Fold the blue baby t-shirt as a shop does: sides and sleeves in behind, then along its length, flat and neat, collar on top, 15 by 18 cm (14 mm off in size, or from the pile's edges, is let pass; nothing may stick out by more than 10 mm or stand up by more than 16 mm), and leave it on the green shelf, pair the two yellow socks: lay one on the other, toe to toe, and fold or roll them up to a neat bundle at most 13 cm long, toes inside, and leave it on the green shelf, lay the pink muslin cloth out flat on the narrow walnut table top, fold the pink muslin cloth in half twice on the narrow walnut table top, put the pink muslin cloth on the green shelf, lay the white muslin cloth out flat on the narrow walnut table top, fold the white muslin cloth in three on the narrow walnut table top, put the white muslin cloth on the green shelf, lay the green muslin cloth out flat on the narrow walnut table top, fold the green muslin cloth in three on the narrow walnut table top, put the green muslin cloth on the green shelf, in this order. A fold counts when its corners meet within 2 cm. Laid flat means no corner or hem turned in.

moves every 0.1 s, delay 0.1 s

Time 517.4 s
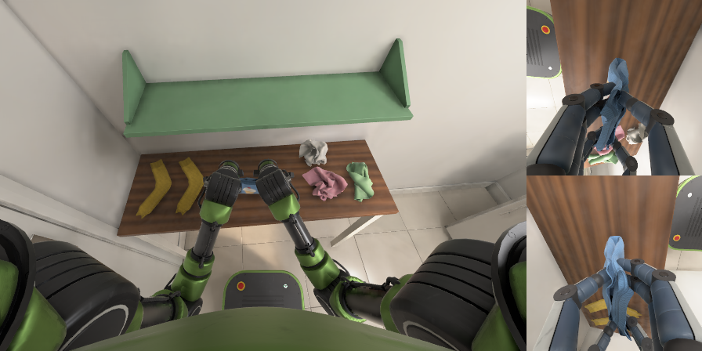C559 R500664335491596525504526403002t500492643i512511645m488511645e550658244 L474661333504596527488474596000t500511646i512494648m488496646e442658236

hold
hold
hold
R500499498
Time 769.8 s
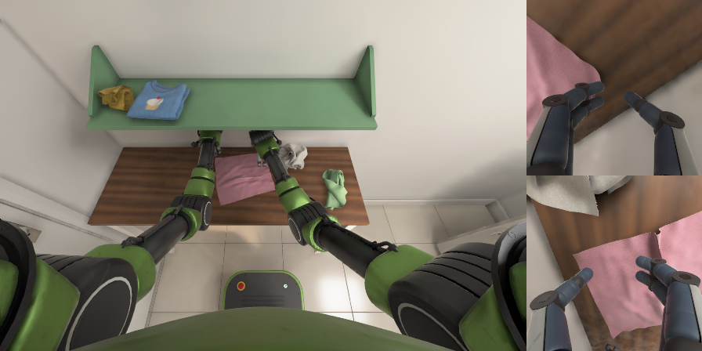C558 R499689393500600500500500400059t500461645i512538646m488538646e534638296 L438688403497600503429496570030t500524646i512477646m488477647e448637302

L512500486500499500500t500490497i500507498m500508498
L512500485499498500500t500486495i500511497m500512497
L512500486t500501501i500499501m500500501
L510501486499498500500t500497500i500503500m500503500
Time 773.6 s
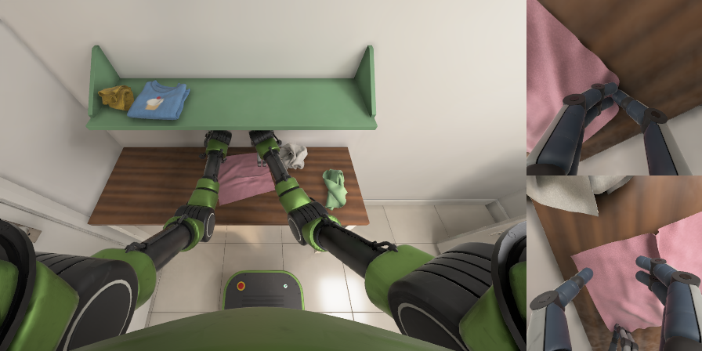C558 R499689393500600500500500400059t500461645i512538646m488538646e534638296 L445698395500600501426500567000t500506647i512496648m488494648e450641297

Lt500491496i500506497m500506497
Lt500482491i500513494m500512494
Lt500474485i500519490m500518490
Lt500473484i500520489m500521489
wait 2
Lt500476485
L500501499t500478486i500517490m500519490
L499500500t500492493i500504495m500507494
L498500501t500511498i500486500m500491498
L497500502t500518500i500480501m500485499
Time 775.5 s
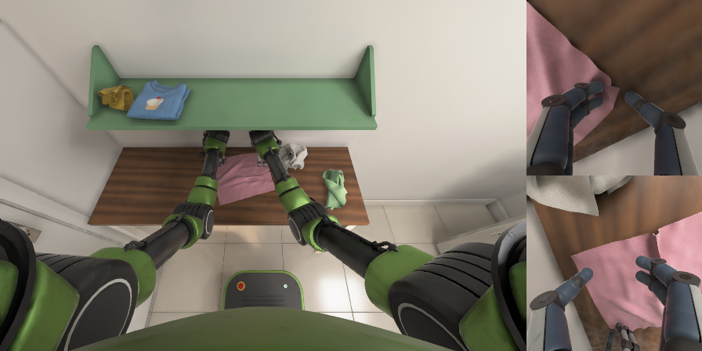C558 R499689393500600500500500400059t500461645i512538646m488538646e534638296 L443698397500600500426500567030t500524646i512477646m488477647e449639299

L497499502
hold
hold
L500499499
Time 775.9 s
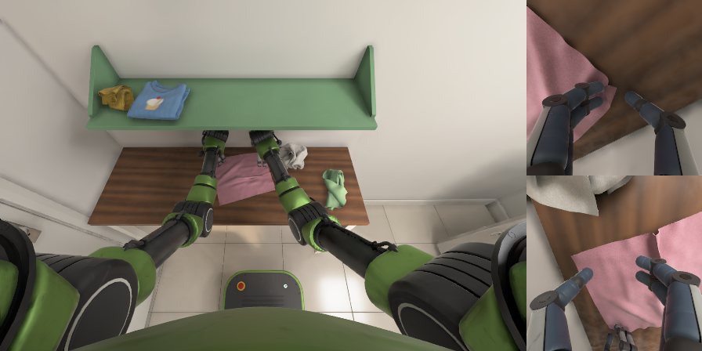C558 R499689393500600500500500400059t500461645i512538646m488538646e534638296 L442698398500600500426500567029t500524646i512477646m488477647e449639299

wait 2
L500498499
L500496500
L499493500
L499491500
L499489500
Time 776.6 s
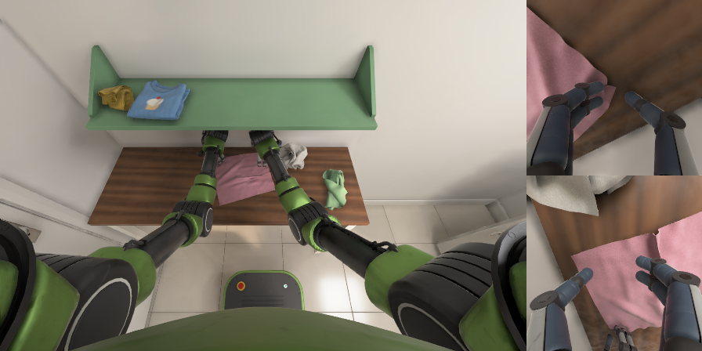C558 R499689393500600500500500400059t500461645i512538646m488538646e534638296 L441696398500600500426500567029t500524646i512477646m488477647e449639299

L500487499
L502485498
L503485496
L504486495
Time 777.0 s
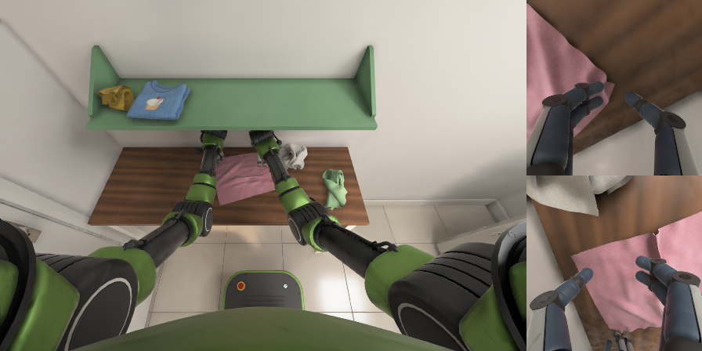C558 R499689393500600500500500400059t500461645i512538646m488538646e534638296 L441692398500600500426500567029t500524646i512477646m488477647e449639299

L504488495
L504491496
L504494496
L503496497
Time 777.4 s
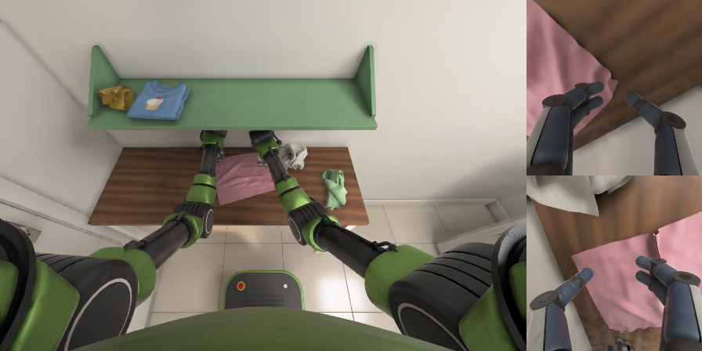C558 R499689393500600500500500400059t500461645i512538646m488538646e534638296 L442690397500600500426500567029t500524646i512477646m488477647e449639298

hold
hold
hold
R501499498t500504500i500496500m500496500 L501499496t500496500i500504500m500504500
R501499496t500512500i500488500m500488500 L502499492500501500500t500495500m500505500
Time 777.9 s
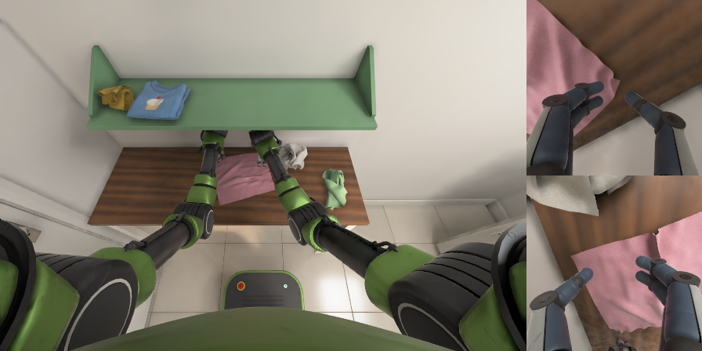C558 R499689393500600500500500400059t500461645i512538646m488538646e534638296 L443689397500600500426500567029t500524646i512477646m488477647e449640298

R502499493 L504499485500503500500t500495500i500504500
R502499490500499500500t500512500i500488500m500488500 L507499479500504500500t500496500i500504500m500504500
R503500486t500511500i500488500m500488500 L509499471500506500500t500495498i500504499m500504499
R504500482t500505500i500495500m500496500 L512499465500507500500t500498500i500502500m500502500
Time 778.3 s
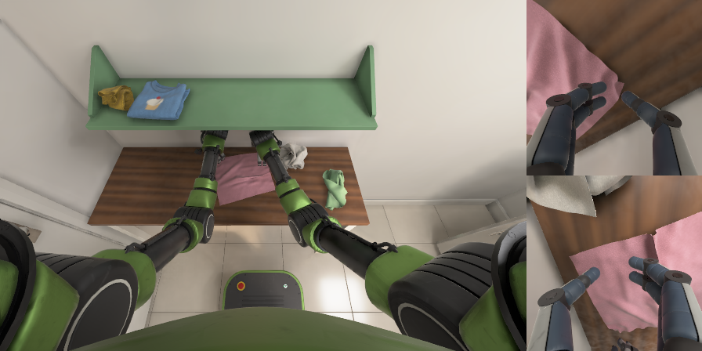C558 R499688391500600500500500400034t500474645i512525646m488525646e534639294 L444689392500600500428500569019t500518645i512482646m488483647e450643292

R505500478500499500500t500506499i500495499m500495499 L513500459500508500500t500496498i500503499m500503499
R505500475t500502500i500497500m500497500 L515500455500509500500t500501501i500500501m500500501
R506501472500498500500t500504500i500496500m500496500 L515500452500509500500t500498500i500502500m500502500
R506501470t500503501m500496501 L516500451499510500500t500502501i500500501m500499500
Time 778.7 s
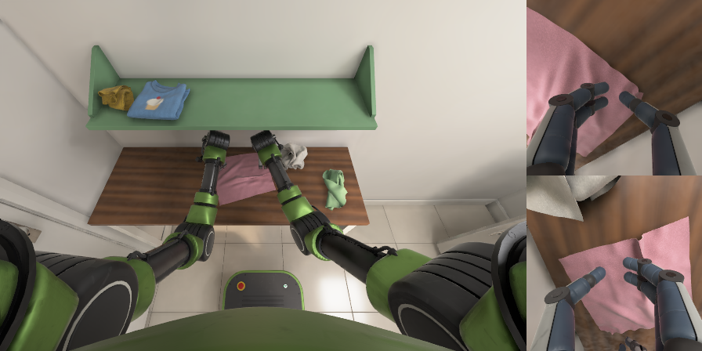C558 R501689385500600500501500400022t500480645i512519646m488519646e537644287 L448689380500600501434499575014t500516645i512484646m488485646e450649279

R506502469t500506499i500496499m500496499 L516500451499510500500
R507502467500499500500t500514494i500489496m500489496 L516501451499510500500i500499500m500499500
R508505463t500502499i500498499m500497499 L517503448500509500500
R509507459500498500500t500496501i500501501m500502501 L517507446500507500500
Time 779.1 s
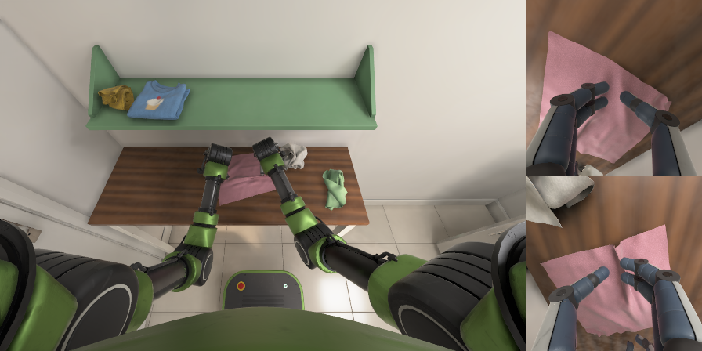C558 R503689375500600501503501400005t500490642i512512644m488512645e540648279 L453689365500600500443500582015t500517645i512484647m488484646e449653265

R508511460t500492504 L516510450500506500500
R507514465499498500500i500503502 L514514458500505500500
R505516476 L509516472499504500500
R503517486 L505517484
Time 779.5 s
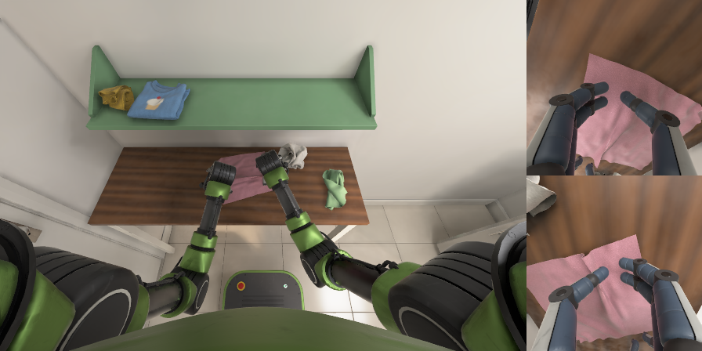C558 R500695360500600501505501400015t500483646i512515646m488516646e540654265 L454695346500600501448499586016t500517645i512484646m488484646e442657247

R501516494 L502516493
R500514497 L501514497500501499500
L501509499
R500504499
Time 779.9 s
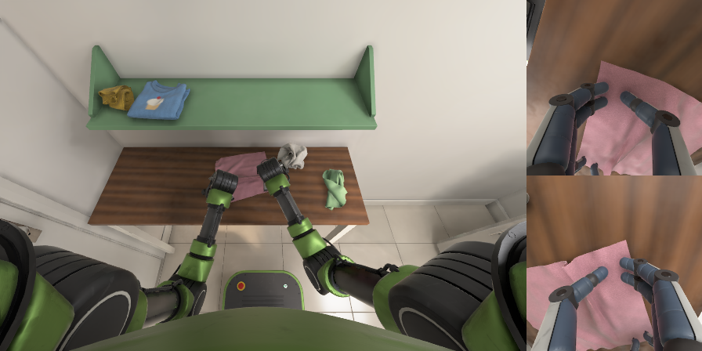C558 R501700358500600500505500400016t500483646i512516647m488516646e541654264 L454700343500600500450500587016t500517645i512484646m488484646e442657245

L500501499500500500500
hold
hold
R501501497 L500501498i500500501
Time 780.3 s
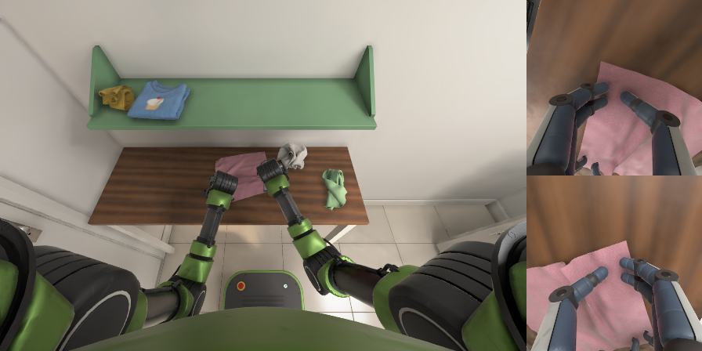C558 R501700358500600500505500400016t500483646i512516647m488516646e541654264 L454700344500600500450500587016t500517645i512484646m488484646e442657246

R501501494500501500500 L500501496500501500500t500500501
R501501490500502500500 L500501494500502500500
R502501486500503500500i500501500 L500501491500503500500
R502501481500504500500 L499502488500504500500
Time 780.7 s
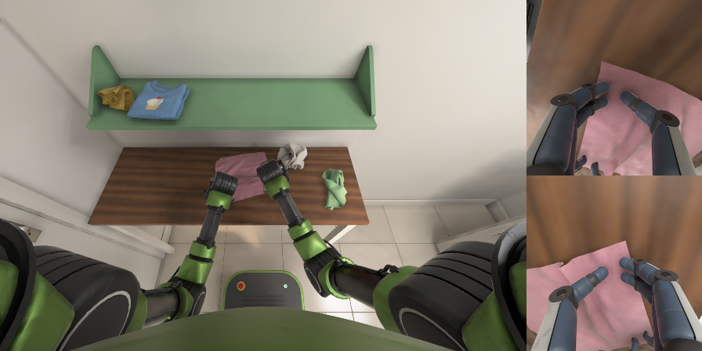C558 R501700356500600500504500400015t500483646i512515646m488516646e541655262 L454700342500600501451500587015t500517646i512485647m488484646e441657244

R502501477500505500500 L499502485500505500500i500499500
R502501473500507500500t500500499 L499502482499506500500i500498500
R502501469499507500500 L499502480499507500500
R503501467499508500500 L499502479499508500500
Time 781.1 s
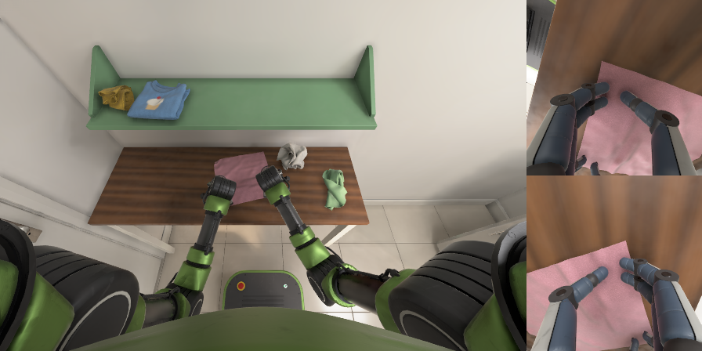C558 R501700348500600501498501400015t500483645i512515646m488516646e544656256 L454700338500600501457499590016t500517646i512484647m488484646e440657239

R503501467499508500500 L499502479500508500500
R502501467500508500500t500499500 L500502479500508500500
R502501467500508500500t500503500i500498500m500498500 L500502479499508500500
R502501466500508499500t500506498i500496499m500496499 L500502479499508500500
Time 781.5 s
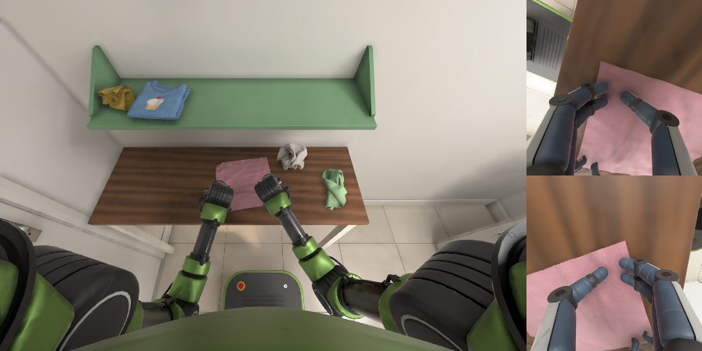C558 R502700338500600501489500401015t500483645i512514646m488515646e547657249 L454700332500600501465499594016t500517646i512484647m488484646e438657232

R502500467500508499500m500496499 L500502479499508500500t500500499
R502500468500507500500i500497499 L501502479499507500500
R501500471500507500500t500496502i500505502m500504502 L500502481499506500500
R501500475499506500500 L501501484500505500500
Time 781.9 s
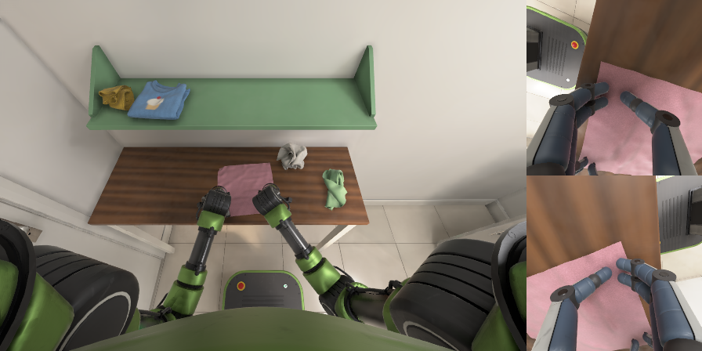C558 R502701328500600501481501402006t500488643i512511645m488511645e551657243 L454700326500600500472499596015t500517645i512485646m488485646e436656226

R501500480499505500500m500505502 L500501486500505500500i500499501
R501500485i500505501m500505501 L500501489500504500500t500501501m500499501
R500501489500502500500t500498501m500505501 L500501492t500499500i500501500m500501500
R500501493i500504501 Lt500495498i500503499m500503499
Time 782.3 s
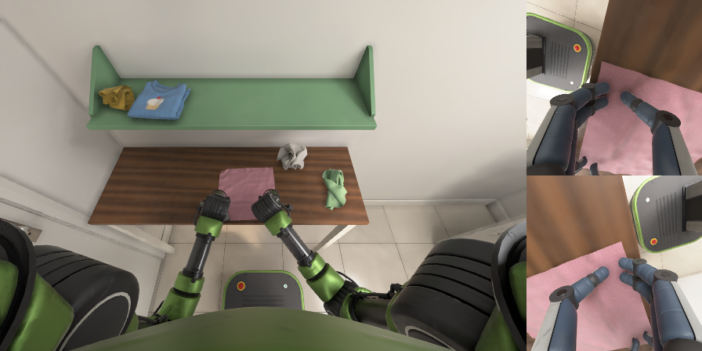C558 R503700323500600500477500403014t500484645i512515646m488515646e553657241 L454700323500600501476499597015t500517645i512485646m488485646e435655223

Lt500495498
Rm500503501 Lt500497500i500501500
Rt500498500 Lt500501501m500500501
Li500499501m500499501
hold
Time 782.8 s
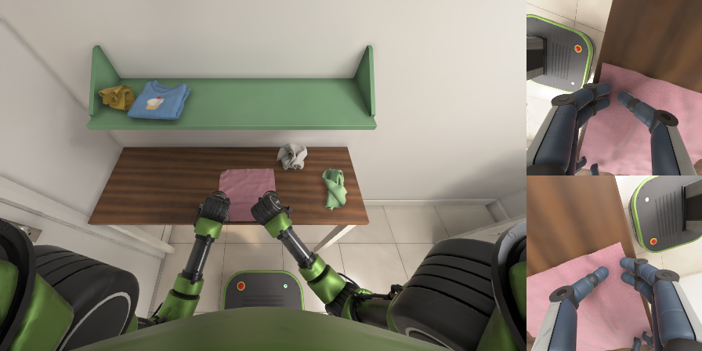C558 R503700322500600501476501403016t500483645i512516646m488516647e554657240 L454700322500600500477500597010t500514644i512488646m488488646e435655222

Rt500494501i500507501m500507501
R500497499t500484500i500517500m500517500 L500497500t500503501i500497501m500497501
R500493499t500476499i500526499m500526499 L500493500t500506501i500494501m500494501
R500487499i500525499m500525499 L500487501t500507501i500492501m500492501
R500484499t500493500i500509500m500509500 L501482503500499500500t500506500i500493500
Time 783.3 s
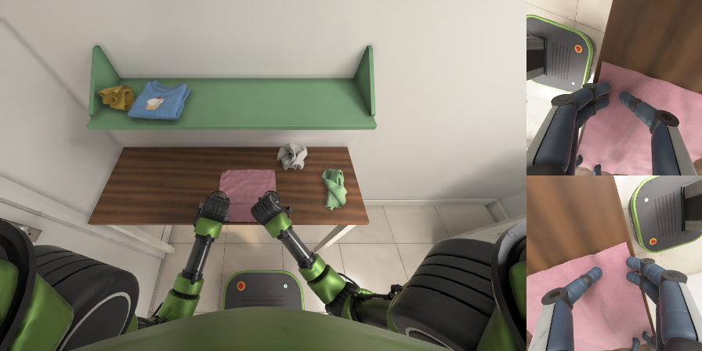C558 R503699322500600500476500403050t500466645i512533647m488533647e554657240 L454699322500600500477500597016t500518645i512484646m488484646e435655223

R501485499502498500500t500502500i500498500m500498500 L500482508500496500500m500496500
R501488499504497501500 L499484516500492500500i500498500
R502491499506496501500t500503500i500495500m500495500 L496486529500488500500
R503494498507495501500 L495488542500485500500
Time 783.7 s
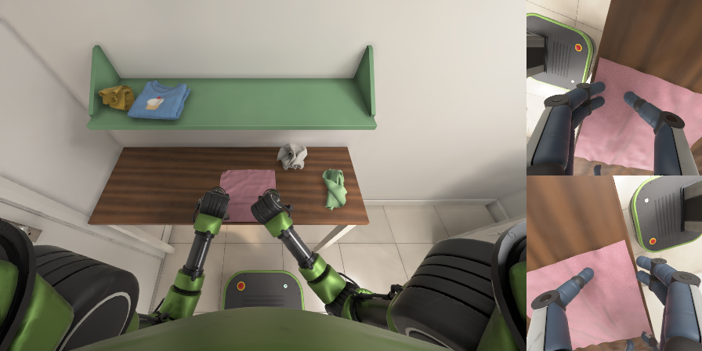C558 R503695322500600503478503402056t500464645i512536646m488537646e555657239 L454694326500600500472500596026t500522645i512479646m488479647e437656228

R504496498508494501500 L493490552500483500500
R504497498508494502500 L493492558500483500500
R504496499508494502500 L493495557500484500500
R504496498508495502500 L493497555500485500500
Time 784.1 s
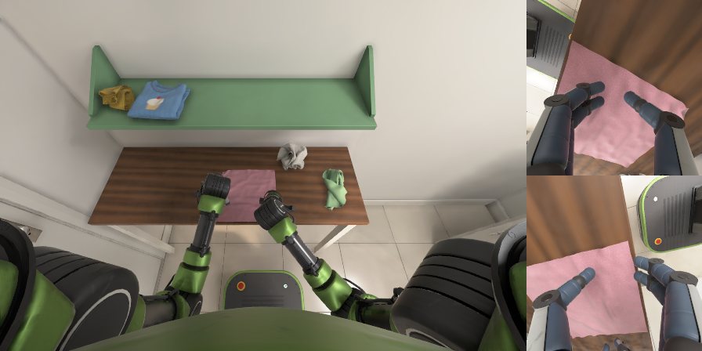C558 R504694322498599511484510402053t500465645i512535646m488535647e559657235 L452691342500600500455500590026t500522645i512479647m488479647e442657247

R504496498508495501500 L494499552500486500500
R503497498509496501500 L494501550500487500500
R503497498508496501500 L495503547500488500500
R503498498508497501500 L495504543500489500500
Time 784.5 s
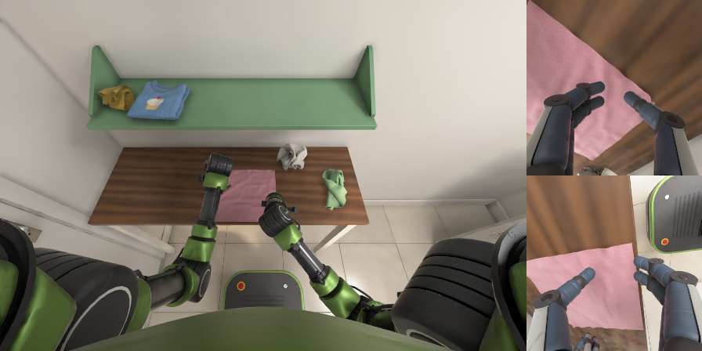C558 R505692322496598519489519402053t500465645i512535646m488535647e563656230 L450692358501600499442501582026t500522645i512479647m488479647e445655264

R502498498506497501500 L496504536500490500500
R502499499505498501500 L497504530500492499500
R501499499504498501500 L498504522500494499500
L498503515500496500500
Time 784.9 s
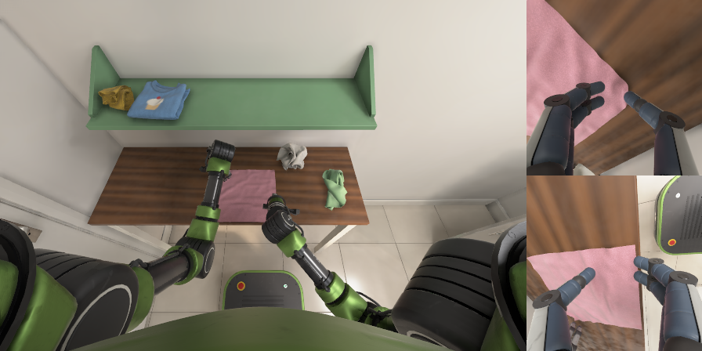C558 R505692322494596526492525404053t500465645i512535646m488535647e566655227 L448693370501600498434502575026t500522645i512479647m488479647e446652274

L499501508
hold
L500499501501499500500
hold
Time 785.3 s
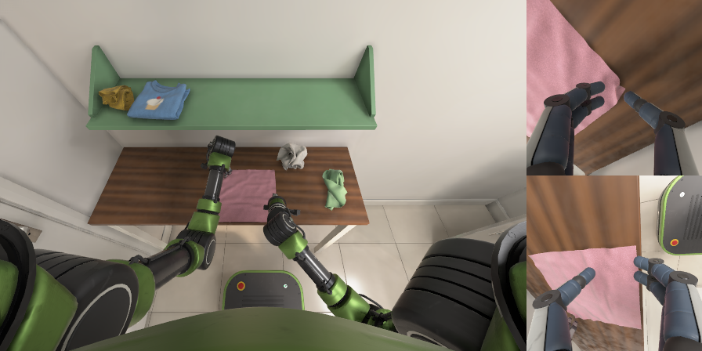C558 R505692322493596527492527404053t500465645i512535646m488535647e566655227 L448694373501600498432502573026t500522645i512479647m488479647e446651277

hold
L500500499
hold
L501501498
L502501497
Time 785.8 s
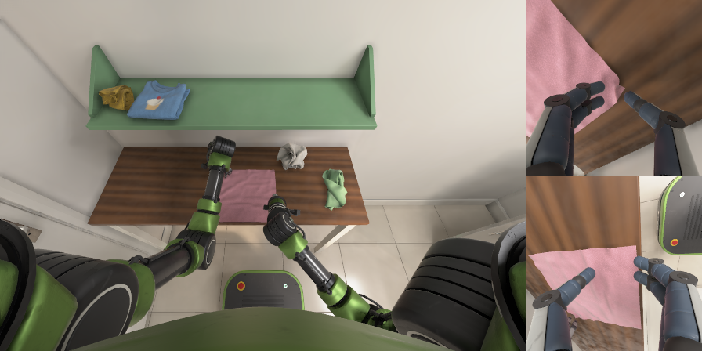C558 R505692322493596527492527404053t500465645i512535646m488535647e566655227 L448694373501600499432502573026t500522645i512479647m488479647e446651276

L504503496
L505505495
L505508495501500501500
L504511495
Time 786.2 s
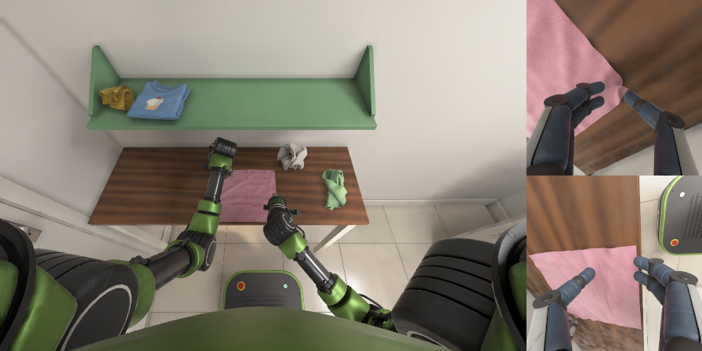C558 R505692322493596527492527404053t500465645i512535646m488535647e566655227 L450696372501600499432501573026t500522645i512479647m488479647e446651275

L503512497
L501511498
L500509499
L500506499
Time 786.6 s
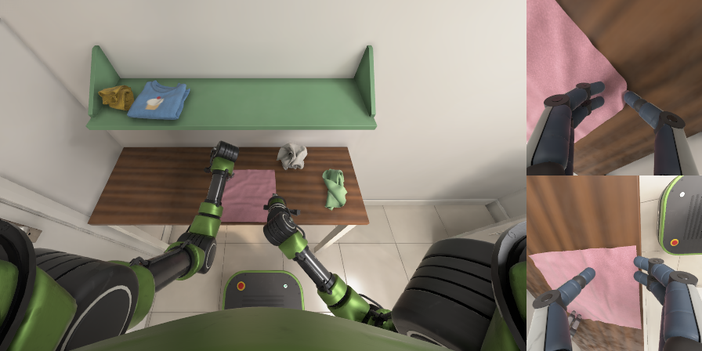C558 R505692322493596527492527404053t500465645i512535646m488535647e566655227 L450699372500600500432501573026t500522645i512479647m488479647e447652274

L500504499
hold
hold
L500500500t500505500i500495500m500495500
L499500501t500512500i500488500m500488500
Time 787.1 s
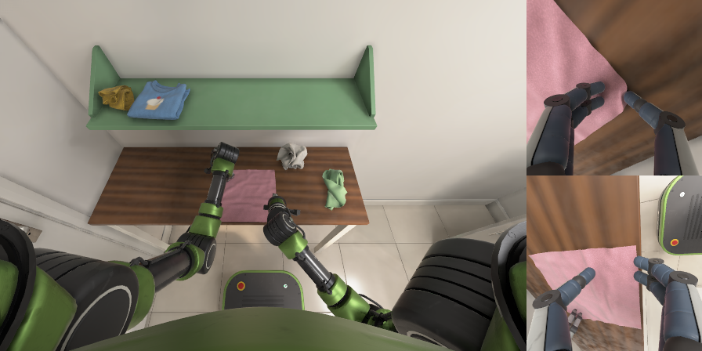C558 R505692322493596527492527404053t500465645i512535646m488535647e566655227 L450700372500600500432500573026t500522645i512479646m488479647e447652274

L498500502t500514501i500486500m500486500
L497500502t500512501i500488500m500487500
Lt500508500i500492499
L497501501i500499500m500498500
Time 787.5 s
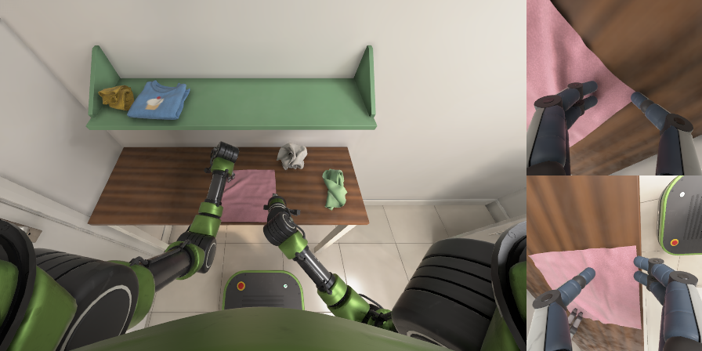C558 R505692322493596527492527404053t500465645i512535646m488535647e566655227 L449700372500600500432500573052t500535646i512466646m488466647e446651275

L497501501t500496499i500504500m500504500
L497500502t500486498i500511499m500511499
Lt500477495i500516497m500517497
Lt500477493i500517496m500518496
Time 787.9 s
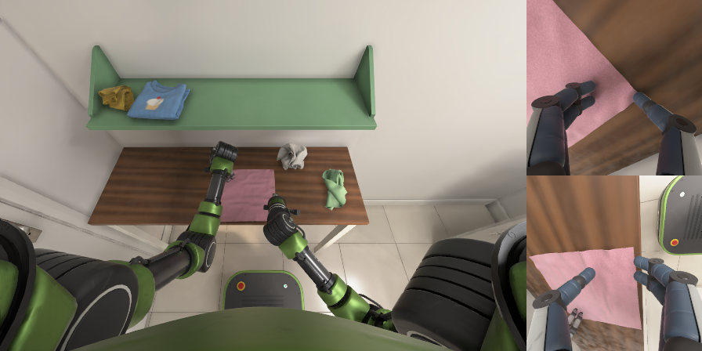C558 R505692322493596527492527404053t500465645i512535646m488535647e566655227 L449700373501600500432501573043t500529644i512470646m488470646e446651276

Lt500486497i500512498m500512498
Lt500496500i500505500
Lt500503504i500501502m500501502
Lt500504503i500499502m500499502
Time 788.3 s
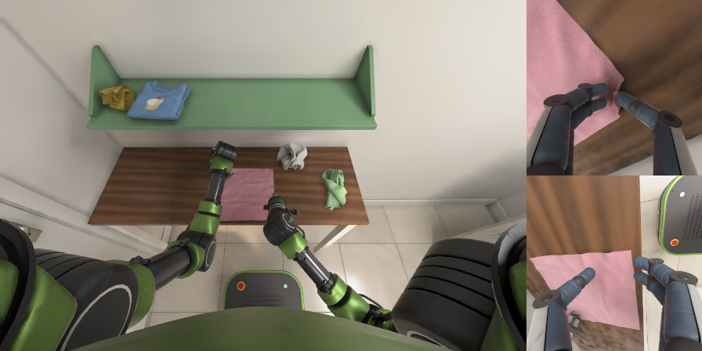C558 R506692322493596527492527404053t500465645i512535646m488535647e566655227 L449700373500600500432501573013t500513641i512483644m488484644e446651275

Lt500504503i500499502m500498502
Lm500499501
Li500499501
Lt500501501
Lt500502501m500499501
L500498499
L500495499
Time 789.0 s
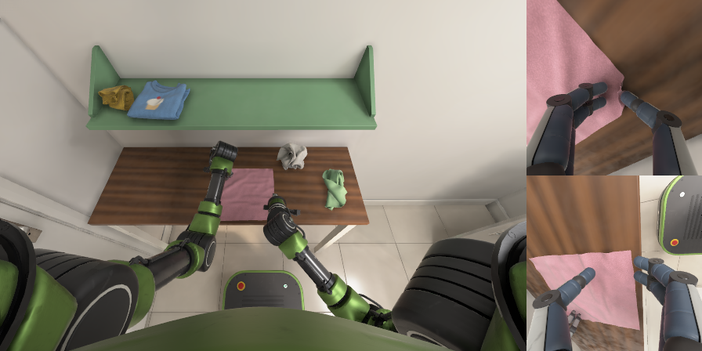C558 R505692322493596527492527404053t500465645i512535646m488535647e566655227 L449700373500600500432501573019t500518645i512482646m488482646e446651275

L500491499
L500487499
L501484498500502500500t500505501i500496501m500497500
L502482496500504500500t500513501i500487501m500488500
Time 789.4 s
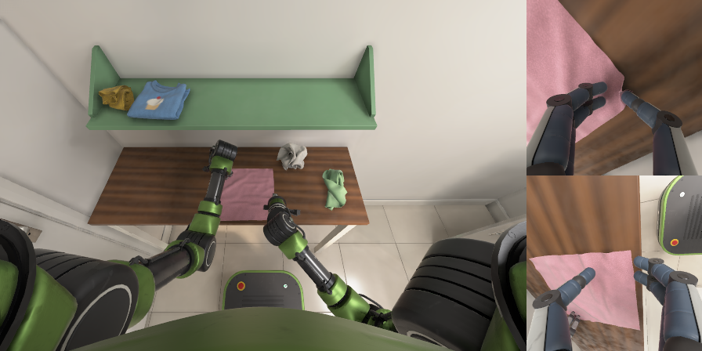C558 R505692322493596527492527404053t500465645i512535646m488535647e566655227 L449697373500600500432500573021t500520645i512481646m488481647e446651276

L504483491500505500500t500513500
L506484486500506500500
L508487483500506500500
L508490483500506500500t500501500
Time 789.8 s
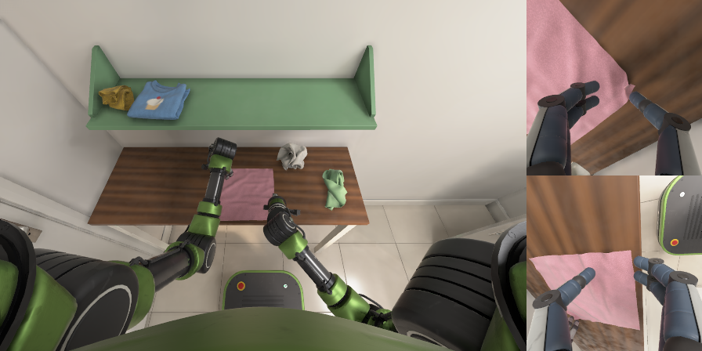C558 R505692322493596527492527404053t500465645i512535646m488535647e566655227 L450693370500600500436500577045t500532645i512470647m488470647e446652273

L507493485
L505496488500503500500
hold
L502499496
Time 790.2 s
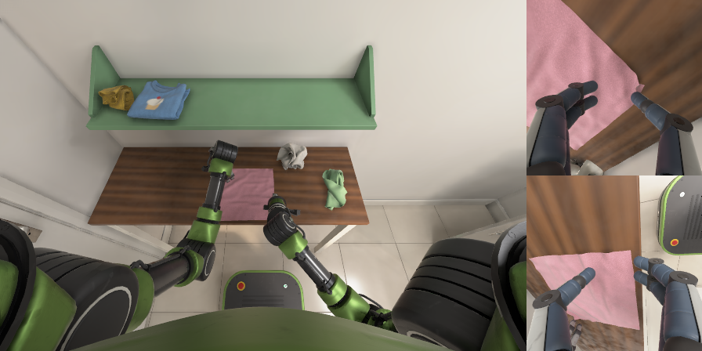C558 R505692322493596527492527404053t500465645i512535646m488535647e566655227 L452690366500600500439500580046t500532645i512469647m488469647e446653269

hold
hold
hold
R499500501 L499499500
R497500503498500499500 L498500502499499499500
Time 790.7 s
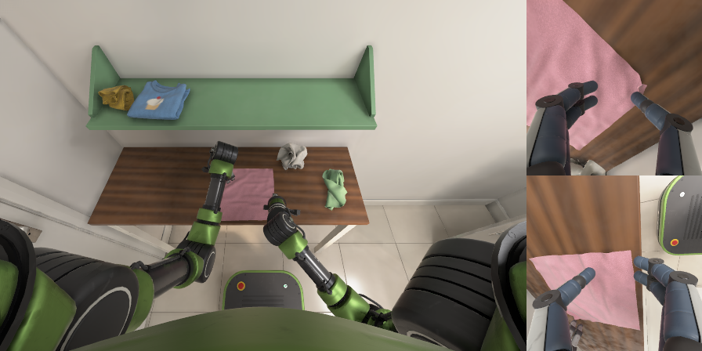C558 R505692322493596527492527404053t500465645i512535646m488535647e566655227 L452690366500600500440500580046t500532645i512469647m488469647e446653269

R495501506496500499500 L496500505498499499500
R492501510493500498500 L495501508497498498500
R490503512490500498500 L495503511496497497500
R488505515488500497500 L494505512495496496500
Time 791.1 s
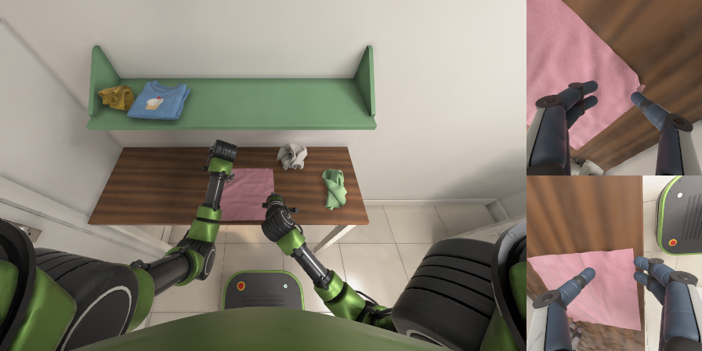C558 R504692324494597523493522403053t500465645i512535646m488535647e561656232 L451691368502600498439503579046t500532645i512469647m488469647e446652273

R488508514486500497500 L494508511494496495500
R489510513485500496500 L495510510494495494500
R493511509487500497500 L496512506495496495500
R496511505490500497500 L498512503496497496500
